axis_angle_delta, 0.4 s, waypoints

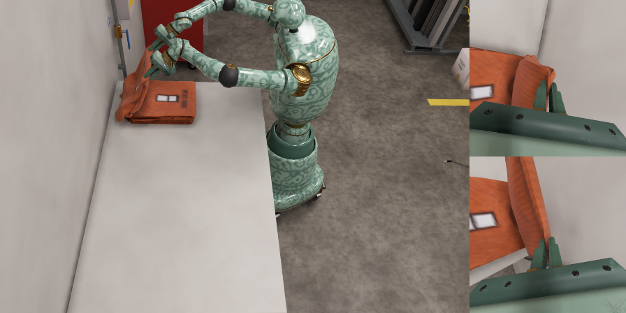R 748 -66 279, 73 26 -63, 65 1 76, 6. L 747 133 275, 74 15 -66, 66 2 75, 7. Base. Camera 450 1759 1563, -5 -66 -75, -100 2 5

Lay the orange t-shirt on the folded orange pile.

right position: -1.6 -0.1 -1.4; rotation: -0.04 1.00 -0.03 2.7; gripper: 0.5
left position: -1.7 -0.1 -1.4; rotation: 0.00 1.00 0.00 2.7; gripper: 0.6
base: 0.0 0.0 0.0
